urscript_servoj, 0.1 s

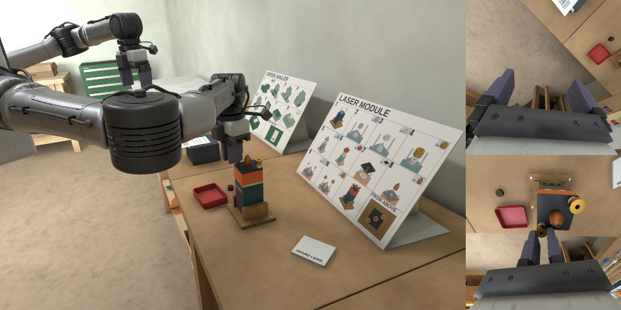R joints 60 85 -62 110 87 -89 -138, 411 -498 178, 0 0 -100, -30 -96 0, 16. L joints 103 6 -85 94 103 -95 89, 441 -80 330, 0 0 -100, 0 -100 0, 94. Torso joints 362. Base. Camera -128 -963 495, 69 60 -40, 63 -77 -6
servoj([1.0464, 1.4765, -1.0902, 1.9148, 1.5110, -1.5493, -2.4136]) # right
rq_move(211) # right
servoj([1.7944, 0.1047, -1.4829, 1.6392, 1.8010, -1.6642, 1.5555]) # left
rq_move(0) # left
set_torso([0.362])
set_base([0.000, 0.000, 0.0000])

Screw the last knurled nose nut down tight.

servoj([1.1123, 1.4611, -1.1573, 1.9126, 1.5107, -1.5495, -1.9170]) # right
rq_move(231) # right
servoj([1.7935, 0.1044, -1.4837, 1.6391, 1.7999, -1.6634, 1.5553]) # left
set_base([0.000, 0.000, -0.0002])
